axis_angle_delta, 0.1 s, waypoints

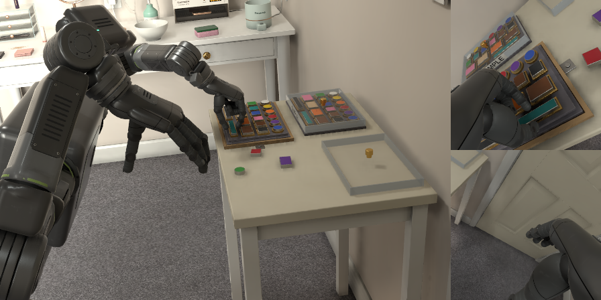R 368 -328 263, 0 0 -100, 100 0 0, 96, tips 15 -12 123, 21 106 124, 4 106 125, -13 107 122, -28 104 102. L 479 321 37, 2 0 -100, -99 -11 -2, 9, tips 15 -30 125, 15 -63 125, 7 -44 73, -10 -40 65, -21 -40 59. Base. Camera 478 -1168 684, -1 90 -44, 100 -2 -8

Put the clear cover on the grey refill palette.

right position: 0.0 0.0 0.0; rotation: -0.10 -0.99 0.02 0.1
left position: 0.0 -0.1 0.5; rotation: -0.07 -0.04 -1.00 0.5; gripper: 0.9; thumb: 0.0 0.1 0.0; index: 0.0 -0.1 0.0; middle: 0.0 0.0 0.1; little: 0.0 0.1 0.1
base: 0.0 0.0 0.0
